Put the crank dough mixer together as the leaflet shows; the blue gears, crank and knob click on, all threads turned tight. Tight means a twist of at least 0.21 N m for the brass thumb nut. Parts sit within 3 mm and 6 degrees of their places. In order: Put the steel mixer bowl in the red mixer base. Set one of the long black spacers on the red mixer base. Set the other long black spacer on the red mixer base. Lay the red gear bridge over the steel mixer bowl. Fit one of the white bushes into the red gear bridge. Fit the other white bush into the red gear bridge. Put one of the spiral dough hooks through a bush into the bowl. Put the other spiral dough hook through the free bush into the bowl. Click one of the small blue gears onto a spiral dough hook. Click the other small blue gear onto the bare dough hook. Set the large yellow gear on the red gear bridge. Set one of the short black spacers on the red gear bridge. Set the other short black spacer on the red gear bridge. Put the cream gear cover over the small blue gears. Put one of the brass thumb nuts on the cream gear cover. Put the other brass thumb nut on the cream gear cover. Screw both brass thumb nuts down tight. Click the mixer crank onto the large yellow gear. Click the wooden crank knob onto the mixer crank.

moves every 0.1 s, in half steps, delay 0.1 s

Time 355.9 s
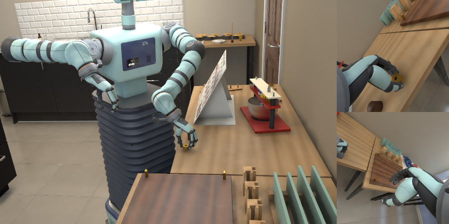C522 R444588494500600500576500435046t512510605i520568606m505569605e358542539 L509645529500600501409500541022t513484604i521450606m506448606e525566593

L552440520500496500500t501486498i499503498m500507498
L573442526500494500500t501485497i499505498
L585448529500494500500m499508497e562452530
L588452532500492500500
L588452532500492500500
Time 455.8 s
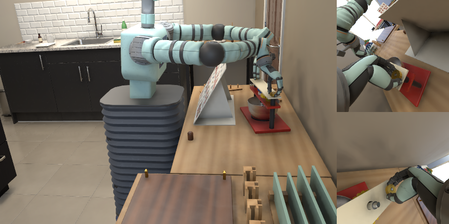C522 R601608560500600500538500408018t507524604i521551605m506558606e533558533 L600608623500600499539501592018t516475604i519442605m504447604e563562699

R489496496t492499500i500501500m501500500 L491496504t501500500i500501500m499500500
R487496497500500500500t490495501i501502501m500501500 L491496504502498500500t500501500i500499500m500499500
R487496497500494500500t490494501i501504501m501502500 L491496504502494500500t500502500i500499500m500498500
R489496496500484500500t492498499i500502500m500502500 L492496502502484500500t500502500i500498500m500498500
R494496499500470500500t494499499i499501499m500503500 L494496501500470500500t500502500i500498500m500499499e498490519
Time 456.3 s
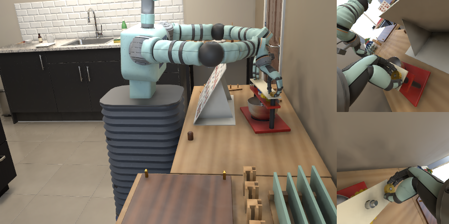C522 R600608559500600500541500409023t510521604i522555606m506559605e532558533 L599608623500600500536500593023t515477604i519440605m504444605e563562700

R496498503500450500500t498493499i499508499m500507500 L496498503500450500500t499507500i500495500m501494499
R498498502500432500500t503493500i499509499m500505499 L498498502500432500500t498508500i501497500m501492500
R498498500500426500500t505495501i498509500m500502500 L498498502500426500500t498507500i501499500m502492500
R498496500500428500500t505498501i499504501 L498496500500430500500t498503501m501497501
R498496500500442500500i499500500e472506471 L498496500500444500500t499500500
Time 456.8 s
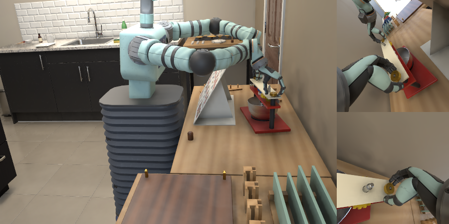C522 R599608559500600499583500444037t510515604i520565605m506564605e524563523 L599608624500600500481500598037t514485604i520436605m505435605e562555709

R498498500502462500500t502500500i500498500 L498496500500462500500e498466498
R498498500502480500500 L498498500500478500500m500501500
hold
Rt501500500 L496498503
R498496502500500500500
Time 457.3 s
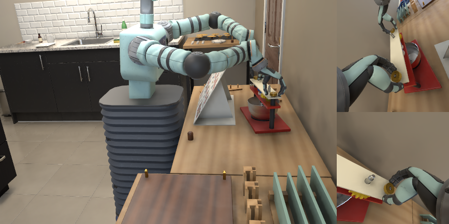C522 R599608559500600500594500466036t512515604i520564605m506564606e519564518 L599608623500600500457500590036t513485604i520437605m505436605e561547710

hold
hold
Rt500505500i500496500m499494500 Lt500496500i500505500m500505500
hold
Ri500496500m500494500 Lt500496500i500506500m500505500
Rt500504500i500496500m500494499 Lt500496500i500506500m500505500
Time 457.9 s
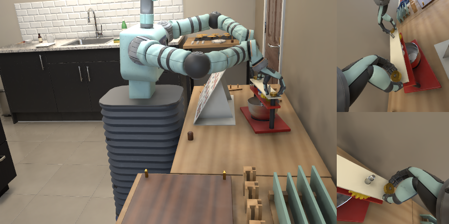C522 R600608559500600500594500466029t513518604i520560605m505559606e519564518 L599608623500600500457500590030t513482604i520440606m505440605e561547710

Rt500504500i500496500m500494500 Li500501500m500505500
Rt500504500i500496500m500497500 Lt500497500m500501499
Rt500499500i500496500m500500499 Lt500496500m500500499
R496496503500504500500t500501500i500501500m500498499 L496496503500504500500
R496496503500514500500t501510498i499497499m500493498 L496496503500514498500t499496500
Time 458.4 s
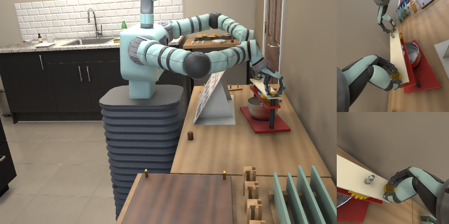C522 R600608559500600500594500466023t513520605i520557605m505556606e519564518 L599608623500600500458500591024t513478604i520441606m505442605e561547710

R499496504500524500500t502519495i499492498m500489497 L498496502500526498500t500498499i500504499
R499496504500534500500 L498496502498534500500t500489497i499509498m500506498
R499496504500542500500m499489496 L498498502498542500500t501480493i498513496m500510496
R499496504498546500500t503519494i499492498m499487495 L498498502500546500500t501484495i499510497m500508497
R498496502498548500500t504521492i498492497m499486493 L498498502500548500500i499509498m500507498
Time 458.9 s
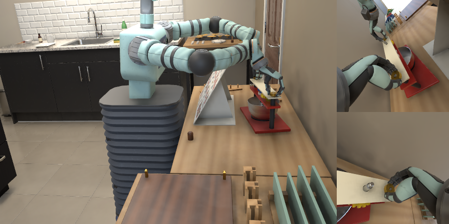C522 R600608559500600500580500440019t511523604i520554605m506556606e524563522 L599608623500600500486500599020t515475604i520443605m505443604e562553710

R498496500500550500500t506522492i498492497m499484493 L498496500500548500500t498484495i499510498
R496496501500550500500 L496496501500550500500t497482494i498511497m500508498
R496496499498550500500t510522492 L496496501500550500500t495480493i498513496m500509497
R495496497498548500500 L496496501500546498500t494480492i498514496
R494496499500530500500 L494496501500528498500t492480492i499514496
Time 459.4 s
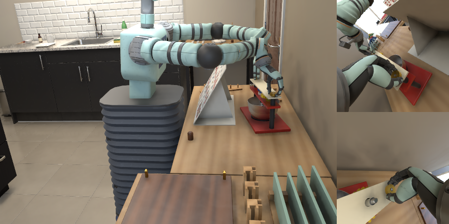C522 R600608559499600500545500411018t506524604i520553604m507556606e531559531 L600608623500600500532501595018t520474604i520442605m505444604e563561702

Rt513522492
R498496502500504500500
Lt491479492
Rt514522492m498485493
Rt511517495i499494498m498489495 Lt494485495i499509498m500506498
R496496501500500500500t504506499i499498500m499496499 Lt497495498i500503499m500502499
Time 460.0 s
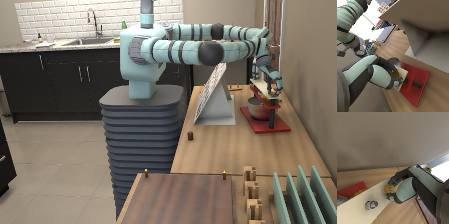C522 R600608559500600500537500407018t507524604i520554604m506555606e533558534 L599608623500600499539501592018t519474604i520443605m505445604e563562699

R494496501t500499500i500501500m501501500 L496498503502500500500t500501500i500499500m500499500
R496496501500496500500i500501500m501502500 L496498503502496500500t500501500i500499500
R496496501500490500500t500498500i500501500m501502500 L496496503500490500500t500502500i500498500m500498500
R496496503500476500500t500498500i500502500m501503500 L496496503500478500500t500502500i500498500m500498500e497490517
R496496503500460500500t501494500i500506500m500506500 L496498501500462500500t499507500i500494500m500494500
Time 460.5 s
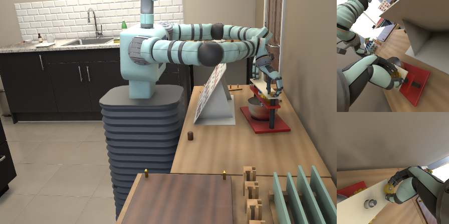C522 R600608559500600500541500409022t507522604i521556605m506557606e532558532 L599608623500600500535500594022t520476604i520441606m504442605e563561700

R496498501500442500500t503493500i500509500m500507499 L496496501500442500500t496508500i500495500m501493500
R498498498500428500500t504494500m499505499 L496496503500426500500t495507500i500497499m501495500
R498496498502426500500t504497501i499503501m499502500 L498496500500426500500t495504500m501499500
R498496500502434498500i499499500 L498496498498436498500t496502500e494448511
R498498500500454498500 L498496500498454498500
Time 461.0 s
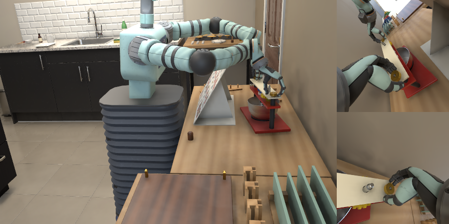C522 R599608559499600500583500444037t511515604i520565605m506564605e523563522 L599608624500600501481499598036t515484604i520436605m505436605e562553709

R498498498500472500500i500499500 L498498502500472500500
R498498500500486500500 L498498502500486502500i500500501
R498496502
Rt501500500
hold
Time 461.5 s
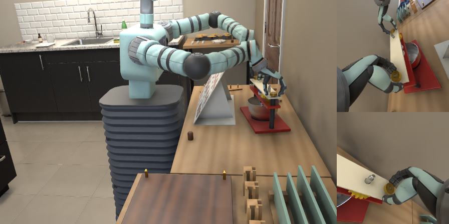C522 R600608559500600499594499467036t512515605i520564605m505564605e519565518 L599608623500600500457500590037t513485604i520436605m505437605e561546710

hold
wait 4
Rt500506500i500495500m500494500 Lt500495501i500506500m500504501
hold
Ri500495500 Lt500495500i500506499m500504500
Rt500505500i500494500m500494500 Lt500495500i500506500m500506500
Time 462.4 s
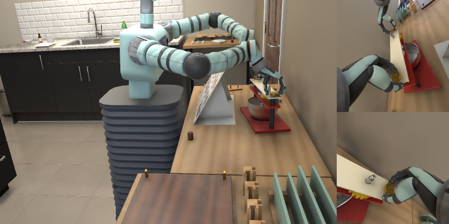C522 R599608559500600499594500466029t513518605i520561605m505560606e519565518 L599608623500600500458500591031t513482605i520440606m505439606e561546710

Rt500505500i500495500m500494500 Lt500494500i500501500m500506500
Rt500505500i500494500m500494500 L496496501m500505500
Rt500505498i500497499m500497498 Lt500495500m500500499
R496496503500504500500t501515496i499494498m500494497 L496498501500502498500t500495498i499506499m500504498
R496496503500514500500t502523491i498490496m499490494 L496498501500514498500t501486496i499510498m500508497
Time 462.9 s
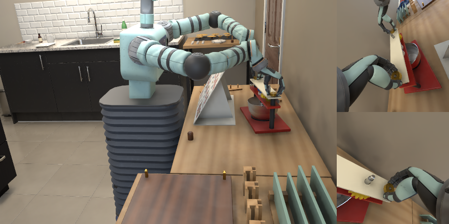C522 R600608559500600499594500466022t513521605i520556606m506556606e519565518 L599608623500600500458500591023t513477605i520442606m505443606e561546710

R498496502500524500500t503524491i498488496m499488495 L498496500500526500500t502478491i498514496m500513495
R499496504500534500500t503524491i498487496m499487495 L498496502500534500500t502477491i498514496
R499496504500542500500t502521493i499490497m500489496 L496496503500542500500t501476491i498515496m499512496
R498494502500546500500t503522492i498490497m500487495 L496496501500546500500t500477491i498515495
R498496500500548500500t505523491i498490497m499486494 L494496501500548500500t498478491i498516495
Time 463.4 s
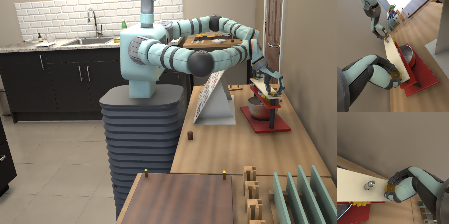C522 R600608559500600500582500443018t511524604i520554605m505556605e524564522 L600608623500600500482500598019t516475604i520442606m505446605e562552709

R498496500500550500500t507523492 L494496501500550500500
R496494499498550500500t509523492 L494496499500550500500t495478491
R493496497498550500500 L494496499500550500500t493479492
R493496497500548500500t512524491i499493497m499484493 L492496502500548500500t491479492m502508496
R493494497500530500500 L490496502500530500500t490479492
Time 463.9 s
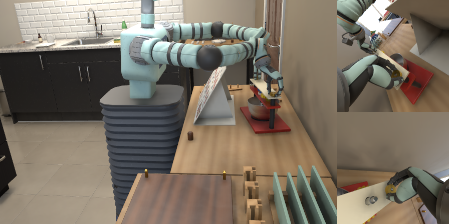C522 R601608559500600500549500413018t506524604i521552605m505557606e531560531 L600608623500600499527501596016t521474604i520443606m503448605e563560702

hold
Rt515524491 L494496501t489479491m501511495
hold
Rt512518494i497494498m500488495 Lt494484495i499510497m500509497
R494496499t503507499i499496499m500497499 L496496501t497494499i500503499m500503499
